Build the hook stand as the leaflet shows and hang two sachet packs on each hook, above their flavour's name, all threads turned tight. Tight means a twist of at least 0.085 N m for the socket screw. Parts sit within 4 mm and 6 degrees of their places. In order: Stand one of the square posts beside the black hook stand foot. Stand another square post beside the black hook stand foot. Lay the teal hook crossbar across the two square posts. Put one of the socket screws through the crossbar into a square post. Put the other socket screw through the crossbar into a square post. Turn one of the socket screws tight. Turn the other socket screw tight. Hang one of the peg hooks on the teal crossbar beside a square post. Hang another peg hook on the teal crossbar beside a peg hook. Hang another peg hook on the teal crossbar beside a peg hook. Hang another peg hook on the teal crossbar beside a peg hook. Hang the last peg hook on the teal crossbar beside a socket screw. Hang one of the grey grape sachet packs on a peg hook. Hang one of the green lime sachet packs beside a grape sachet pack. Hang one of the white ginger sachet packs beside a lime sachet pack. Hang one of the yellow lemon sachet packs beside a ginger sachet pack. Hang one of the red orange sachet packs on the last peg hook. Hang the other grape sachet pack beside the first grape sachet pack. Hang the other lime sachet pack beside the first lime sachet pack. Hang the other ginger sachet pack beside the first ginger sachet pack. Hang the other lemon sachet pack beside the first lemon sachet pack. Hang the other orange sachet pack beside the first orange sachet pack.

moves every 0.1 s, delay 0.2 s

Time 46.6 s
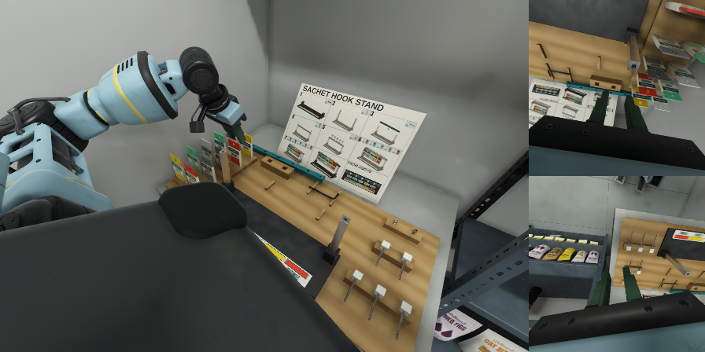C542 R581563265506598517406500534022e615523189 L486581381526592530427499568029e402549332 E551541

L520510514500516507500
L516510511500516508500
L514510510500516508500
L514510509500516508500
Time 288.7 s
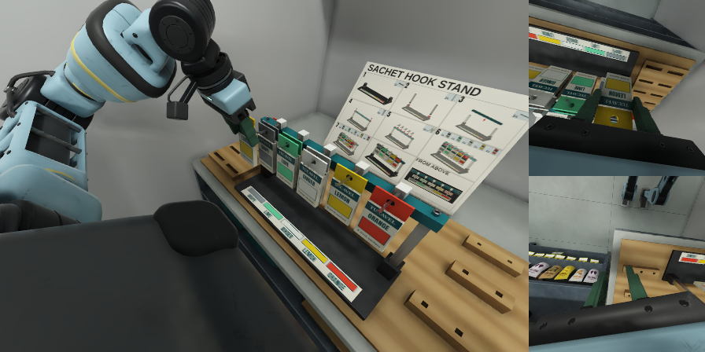C542 R582558237500600501414500552032e615539176 L495559343529593524437500578054e408539337 E551541

L533508459e543479516
L533507460
L532507460
L533506460
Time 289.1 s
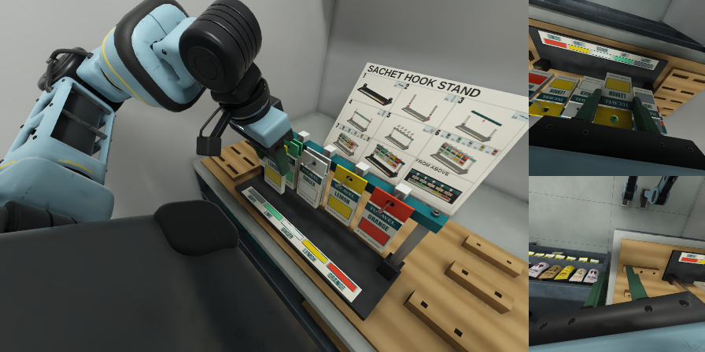C542 R582559237500600501414500552032e615539176 L510562325529593524437500578054e424531344 E551541

L533507461
L530504467
L524502475e540486496
L514501487
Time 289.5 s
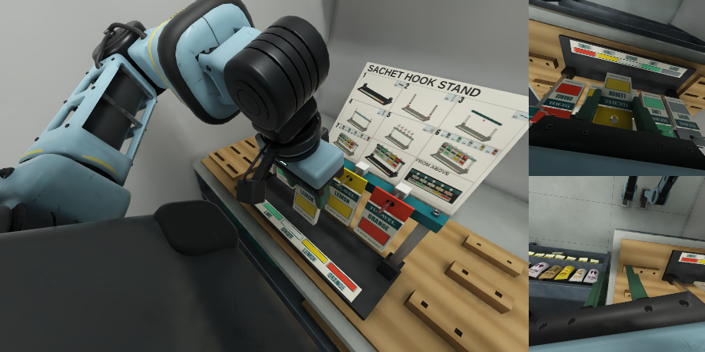C542 R582559237500600501414500552032e615539176 L524565308529593524437500578054e449522347 E551541

L504500496
hold
hold
L501499501
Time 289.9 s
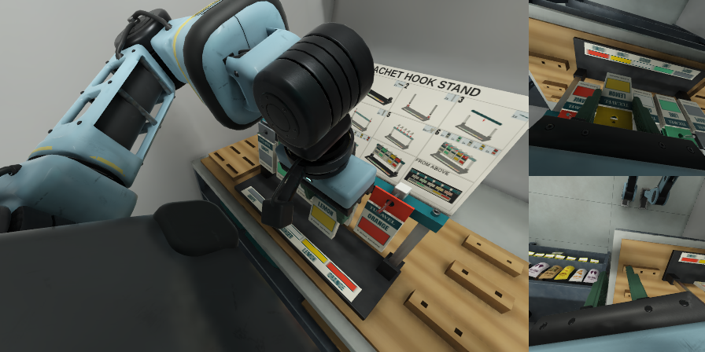C542 R582558237500600501414500552032e615539176 L529565303529593523437500578054e460519346 E551541

L503499502
L505500504
L507501506
L508502507
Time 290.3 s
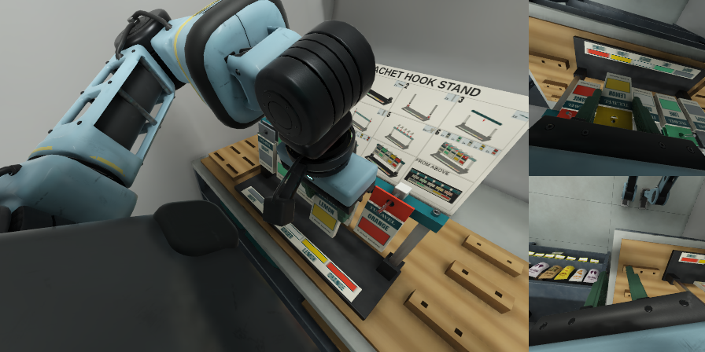C542 R582558237500600501414500552032e615539176 L530565304529593523437500578054e460519346 E551541

L509503508
L510503508
L509502507
L507502505
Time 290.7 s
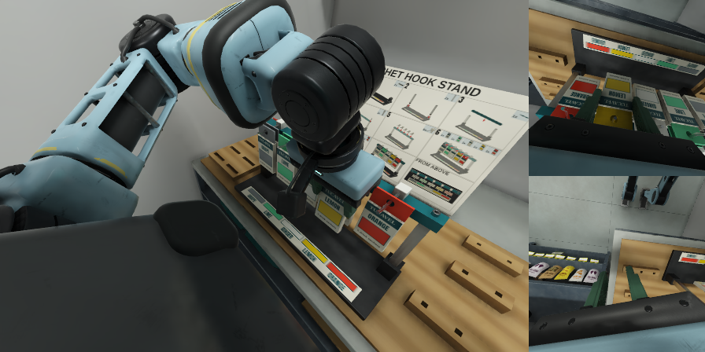C542 R582558237500600501414500552032e615539176 L533566307529593523437500578054e461520347 E551541

L504502502
hold
hold
L500500500500500500510
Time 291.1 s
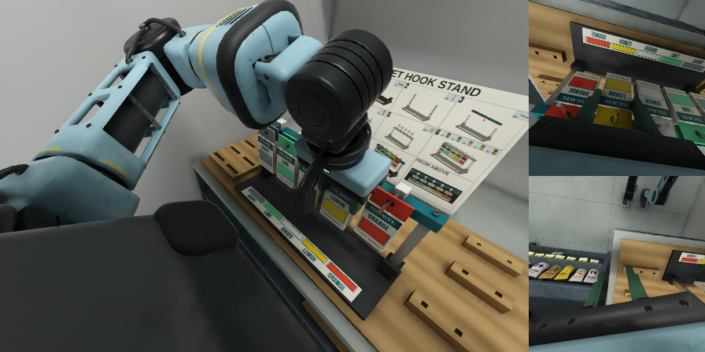C542 R582558237500600501414500552032e615539176 L536567309529593523437500578054e462521347 E551541

L500500500500500500505
hold
hold
L500498500
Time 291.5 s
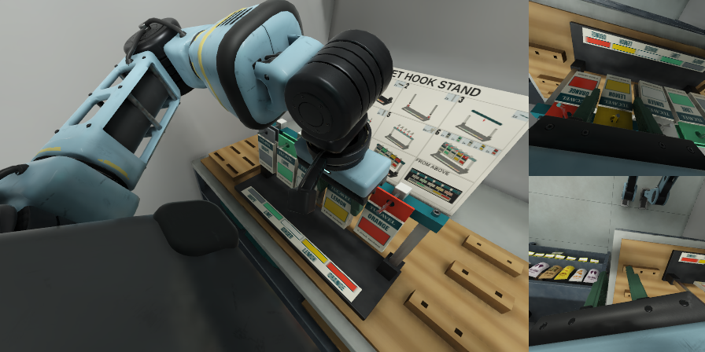C542 R582558237500600501414500552032e615539176 L536567309529593523437500578059e462521347 E551541

L500488500
L500476500
L500464500e497482495
L499458502e496480494
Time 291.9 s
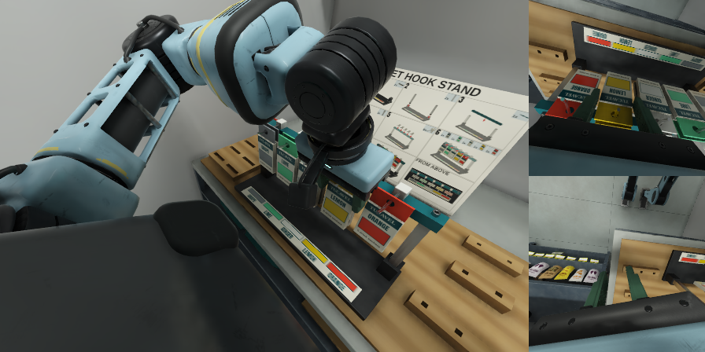C542 R582558237500600501414500552032e615539176 L536563309529593523438500578059e462520346 E551541

L493461511e487486496
L486471522
L479486534
L475498541
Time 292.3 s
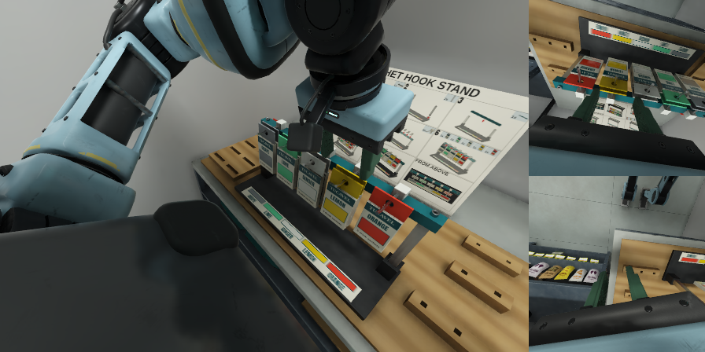C542 R582559237500600501414500552032e615539176 L534547312529593523438500578059e459514345 E551541

L473504544
L473504544
L473504544
L473504544e464516495
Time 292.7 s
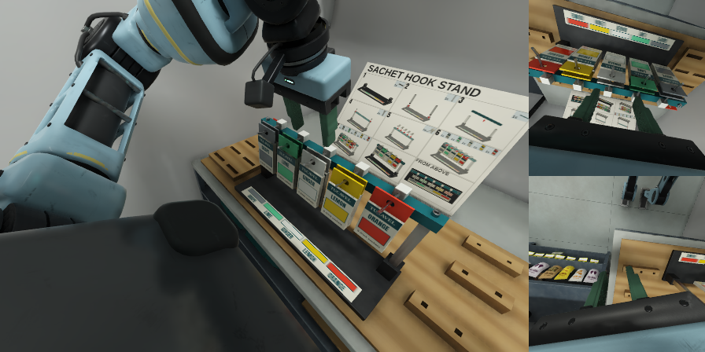C542 R582559237500600501414500552032e615539176 L523546330530593523438501578059e443520346 E551541

L473504544
L473504544
L473504544
L473504544
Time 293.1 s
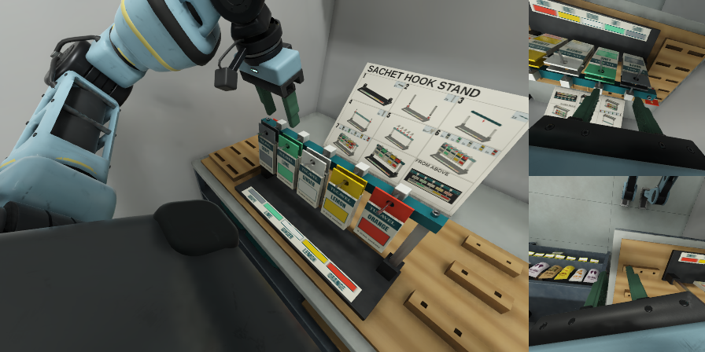C542 R582559237500600501414500552032e615539176 L511548349529593523438501578059e427529345 E551541

L474505544
L477506545500499500507
L487510546
L500516546
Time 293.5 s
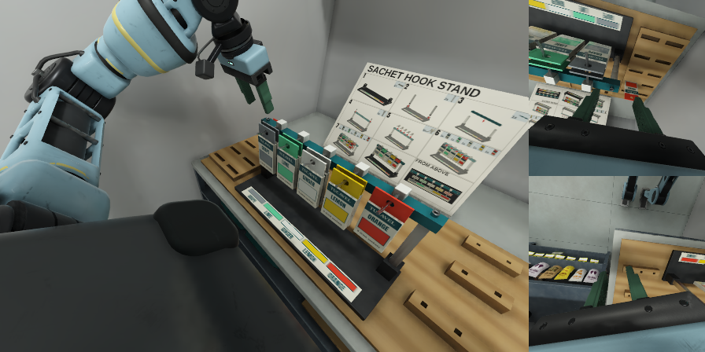C542 R582559237500600501414500552032e615539176 L500550368529593523438501578059e418535342 E551541

L515521541
L526524536e524494509
L532525533501500500500
L532526531
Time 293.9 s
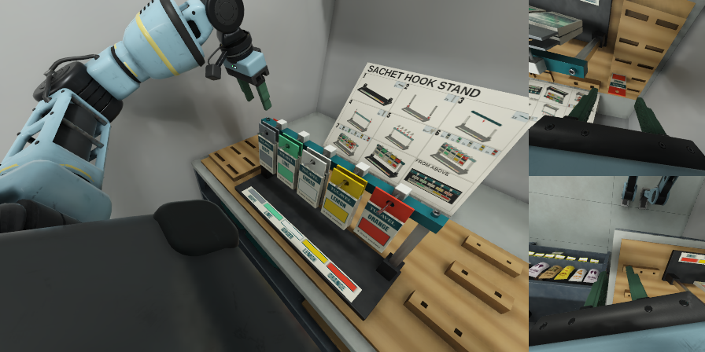C542 R582559237500600501414500552032e615539176 L501558387529593522437501578066e420536343 E551541

L526534524
L518538516
L510526508
hold
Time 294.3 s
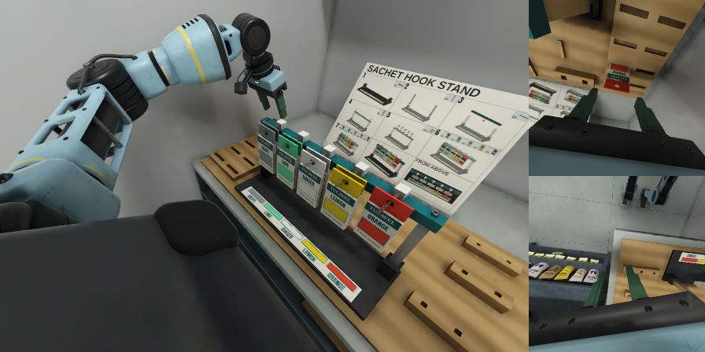C542 R582559237500600501414500552032e615539176 L512571399529593523437500578066e431535347 E551541

hold
hold
hold
hold
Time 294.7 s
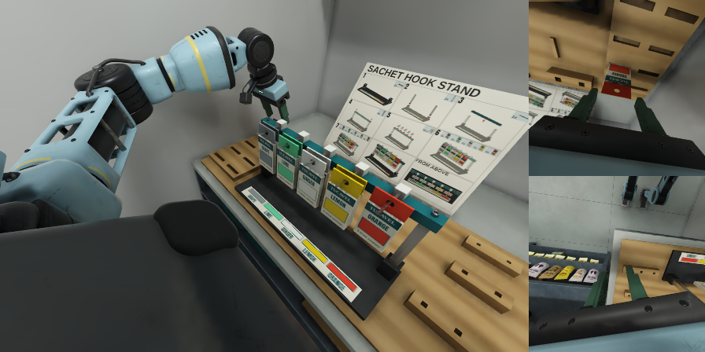C542 R582559237500600501414500552032e615539176 L514575400529593524437500578066e433537348 E551541

L500515500
L500529499
L500534500
L500529500
L500518500
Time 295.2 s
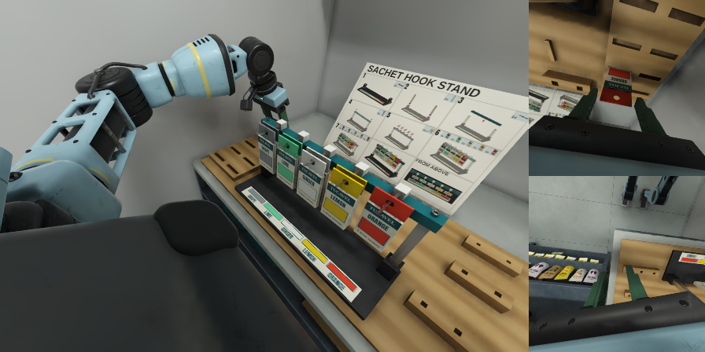C542 R582559237500600501414500552032e615539176 L514582400529593524437500578066e432539348 E551541

L500507500
L500501500
hold
L500500500500500500460
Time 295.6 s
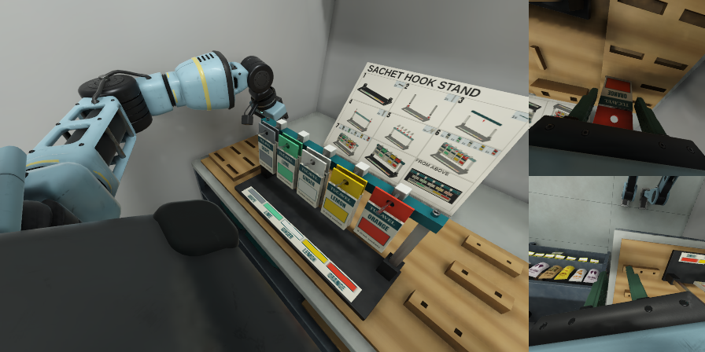C542 R582559237500600501414500552032e615539176 L514590400529593524437500578066e432541347 E551541

L500500500500500500460
L500500500500500500460
L500500500500500500490
L500500500500500500490
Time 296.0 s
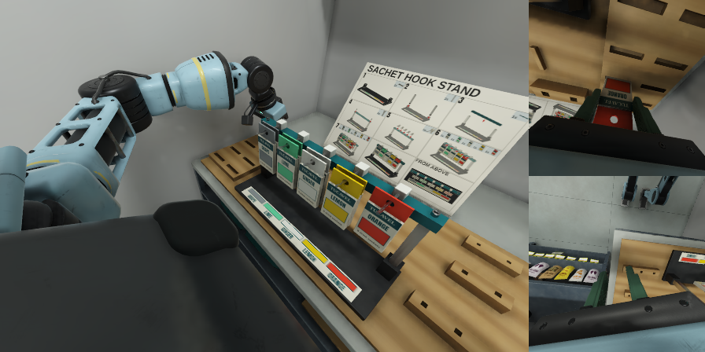C542 R582559237500600501414500552032e615539176 L514590400529593524437500578055e432541347 E551541

L500500500500500500490
L500500500500500500490
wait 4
L500494500
L500485500e500493500
L500471500e501489500
L499461499e502489500
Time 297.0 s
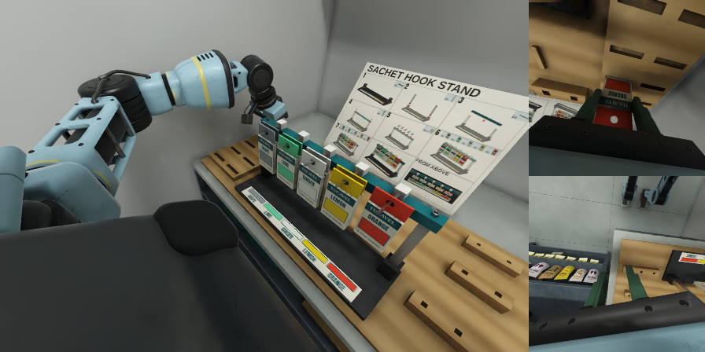C542 R582559237500600501414500552032e615539176 L514588400529593524437500578054e432541347 E551541

L492457493e497489498
L484459487
L472472478
L464486471
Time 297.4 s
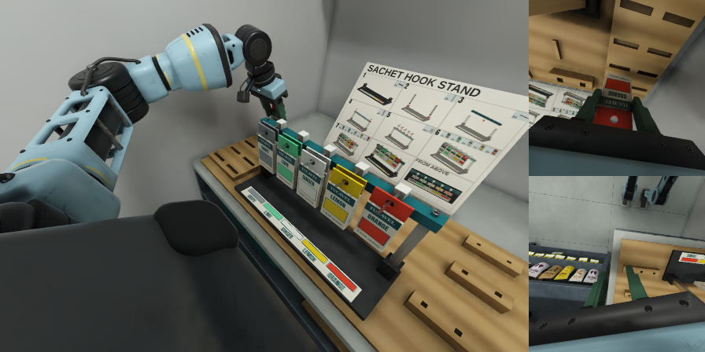C542 R582559237500600501414500552032e615539176 L511572398529593524437500578054e431536347 E551541

L459495468
L459499467
L459501467
L459501466
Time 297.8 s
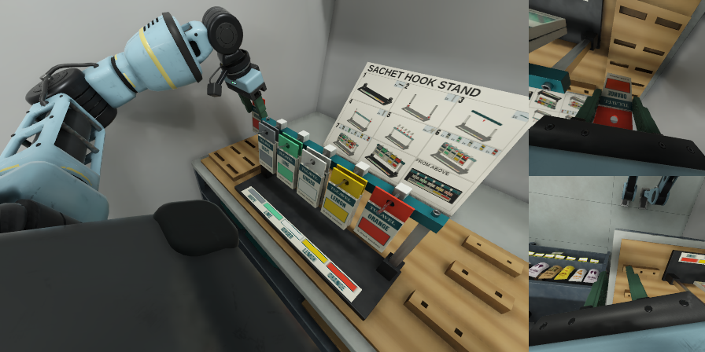C542 R582559237500600501414500552032e615539176 L496565386529592524437500578054e417538342 E551541

L464501464
L473501461e472513478
L495501458e487507490
L518501457e503499504
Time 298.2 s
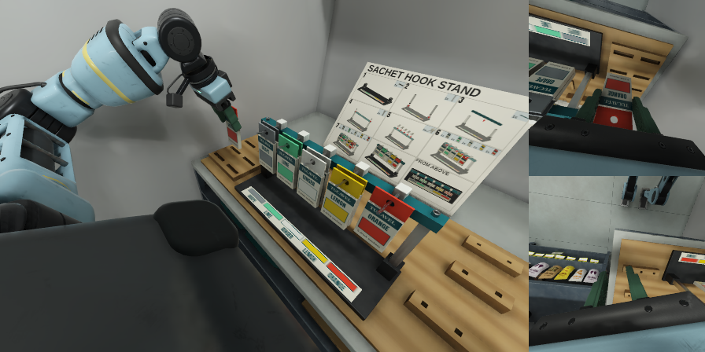C542 R582558237500600501414500552032e615539176 L480565370530592524437500578054e400544331 E551541

L531500457
L534501458
L534501458
L533500459
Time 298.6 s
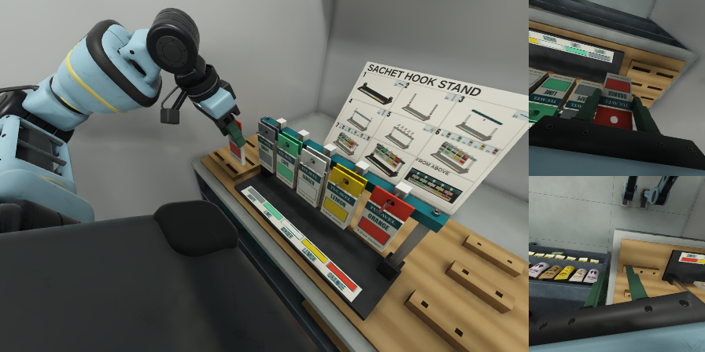C542 R582558237500600501414500552032e615538176 L487565352529593524437500578054e399544330 E551541

L533500459e535483520
L533500459e539480520
L533500459e544478519
L533500459e552476516
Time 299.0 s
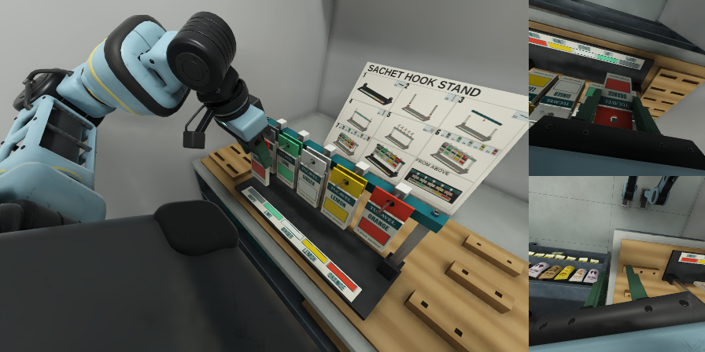C542 R582559237500600501414500552032e615539176 L502566334529593524437500578054e413538340 E551541

L533500459
L533500460
L533500459
L533500459
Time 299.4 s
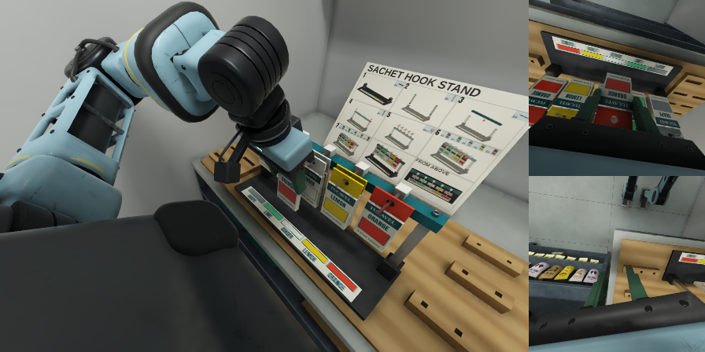C542 R582559237500600501414500552032e615539176 L517565316529593524437500578054e435528347 E551541

L533500459e562479492
L532500461e558480486
L529499467
L525500475
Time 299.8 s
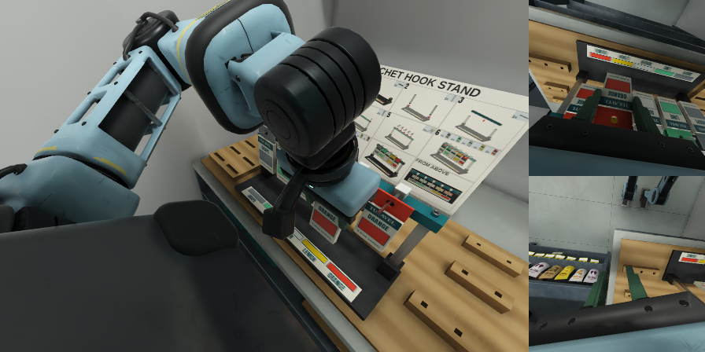C542 R582559237500600501414500552032e615539176 L531566299529593524437500578054e463519346 E551541

L515500487
hold
L500500500
hold
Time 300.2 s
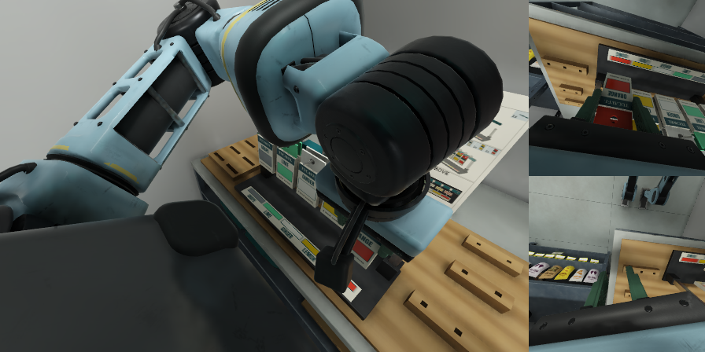C542 R582558237500600501414500552032e615539176 L539565290529593523437500578054e480514341 E551541

hold
L501499501
L502499502
L504500504
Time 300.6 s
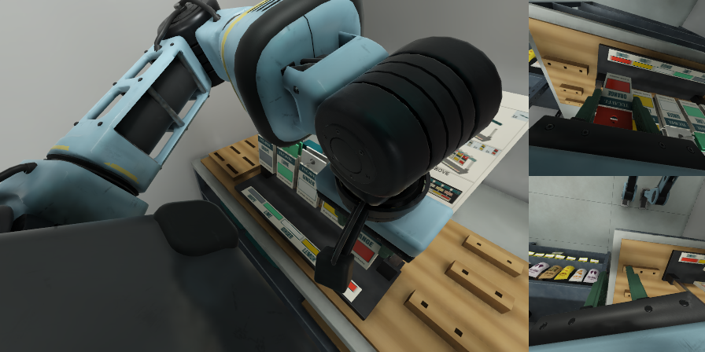C542 R582558237500600501414500552032e615539176 L540565290529593523437500578054e480515341 E551541

L507501506
L509501507
L510502508
L509503508
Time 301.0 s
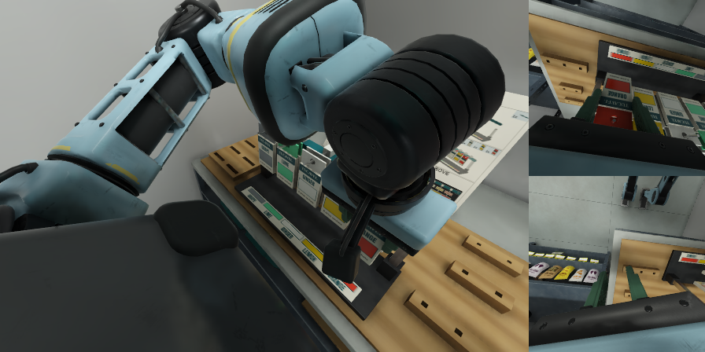C542 R582558237500600501414500552032e615539176 L542565292529593523437500578054e480515341 E551541

L509503507
L506502505
L504502502
hold
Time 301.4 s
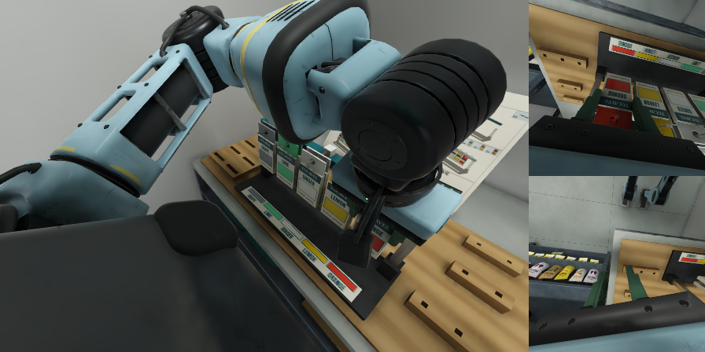C542 R582558237500600501414500552032e615539176 L546567295529593523437500578054e480517341 E551541

hold
hold
L500500500500501500510
L500500500500501500505
hold
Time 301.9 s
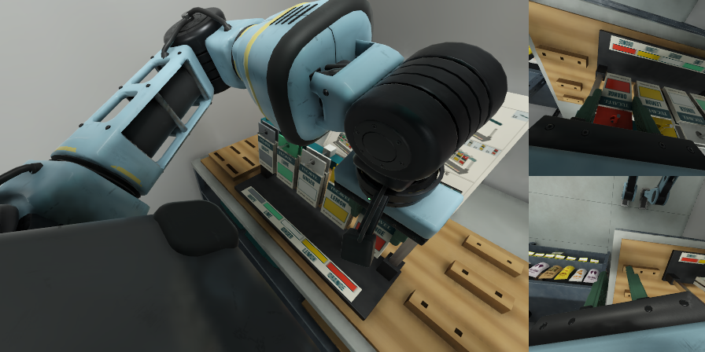C542 R582558237500600501414500552032e615539176 L547567295529593523437500578054e481518341 E551541

hold
L500495500
L500485500
L499475500e496486496
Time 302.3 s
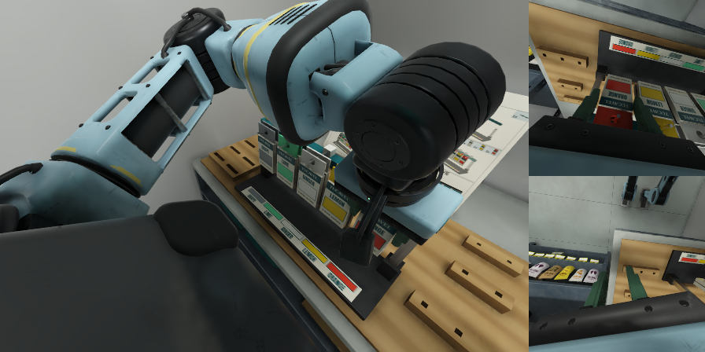C542 R582558237500600501414500552032e615539176 L547567295529593523438500578059e481518341 E551541

L500468500e495481494
L498463501500499500511
L494460502
L484467506498497502500
